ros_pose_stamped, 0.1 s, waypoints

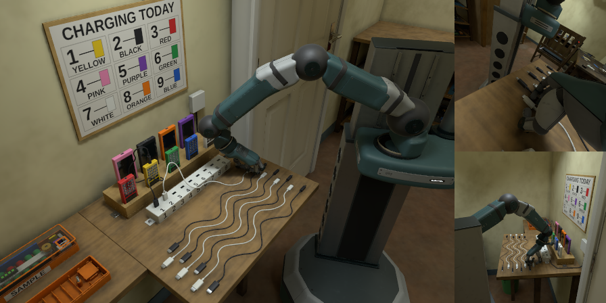R 95 -452 -4, -27 6 -96, 21 98 0, 13, tips 17 27 106, 17 67 108, 7 43 74. Base. Camera 1011 -327 749, -79 -18 -59, -22 98 0
pose: {position: {x: 0.0948, y: -0.4522, z: -0.0042}, orientation: {x: -0.105, y: -0.985, z: -0.016, w: 0.139}}
gripper: {position: 0.0134}
thumb: {thumb_x: 0.0173, thumb_y: 0.0268, thumb_z: 0.1060}
index: {index_x: 0.0172, index_y: 0.0670, index_z: 0.1076}
middle: {middle_x: 0.0067, middle_y: 0.0433, middle_z: 0.0737}
base: {forward: 0.0000, left: 0.0000, turn_left: 0.000}

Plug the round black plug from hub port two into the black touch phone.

pose: {position: {x: 0.0949, y: -0.4519, z: -0.0060}, orientation: {x: -0.104, y: -0.985, z: -0.017, w: 0.140}}
gripper: {position: 0.0076}
thumb: {thumb_x: 0.0173, thumb_y: 0.0308, thumb_z: 0.1060}
index: {index_x: 0.0172, index_y: 0.0620, index_z: 0.1077}
middle: {middle_x: 0.0067, middle_y: 0.0441, middle_z: 0.0730}
base: {forward: 0.0001, left: 0.0000, turn_left: 0.000}
